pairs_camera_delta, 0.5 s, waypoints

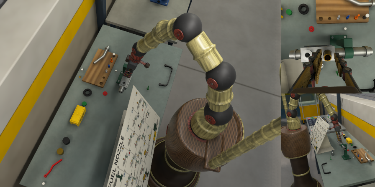R -78 -136 1560, -27 37 89, 31 -85 44, 35. Base. Camera 1556, 9 -45 -89

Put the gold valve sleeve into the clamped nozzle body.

position x=+0 y=+1 z=+0 rotation rx=+0.0 ry=+0.0 rz=-0.1 grip=-17 | base forward=+0 left=+0 turn_left=+0.0
